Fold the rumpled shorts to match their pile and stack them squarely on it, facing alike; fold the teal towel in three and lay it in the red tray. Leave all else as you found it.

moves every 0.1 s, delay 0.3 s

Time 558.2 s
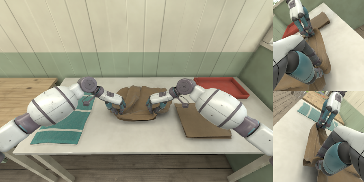C542 R525653372486599502403486517000t517553651i526569654m506571655e629609284 L470653372509600500401509489000t522446651i529426655m506430653e370607285 E500542

R500501498500499499500 L500500498500500501500
R500502495 L500502495
R500504492500499499500 L500505492500501502500
R500505489500498498500 L501506489500502503500
R500507487500498498500 L501507487500502503500
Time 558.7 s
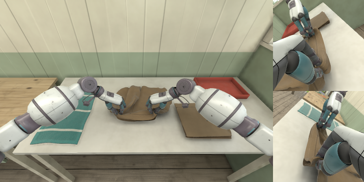C542 R525653372487599502402486516000t517553651i526569654m506571655e629609284 L470653372508600500401508489000t522446651i529426655m506430653e370607285 E500542

R500508486499498498500 L501508486500502503500
R501510485499497497500 L501509486500502504500
R501509486500497497500 L502509486500502504500
R501509487500498498500 L502509487500502504500
R501510488499498498500 L502509487499502503500
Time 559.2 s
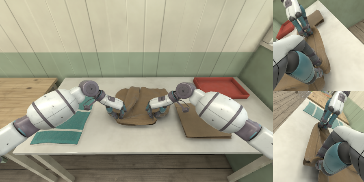C542 R525657366489599501402489514000t517553651i526569654m506571655e631609282 L471657366503600500400503492000t522446651i529426655m506430653e368607284 E500542

R501509489499497497500e503498498 L502508489499502503500
R501509489e503497498 L502508490500502503500
R502509490500498498500 L503508490500502503500
R503511490500498498500 L503509490500501503500
R505510491500498498500 L505509490
